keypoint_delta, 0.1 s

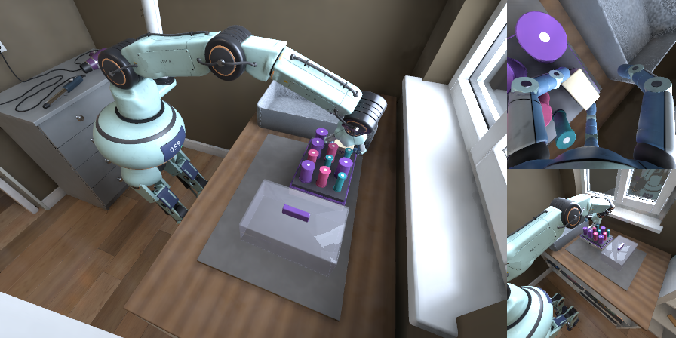R 300 531 614, 19 81 56, 97 -24 2, 78, tips 0 -44 146, 45 26 147, -39 22 147. Base. Camera 638, -1 74 67, 100 1 0

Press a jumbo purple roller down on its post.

R499500500515496501484504500t500504502i500500500m505499498
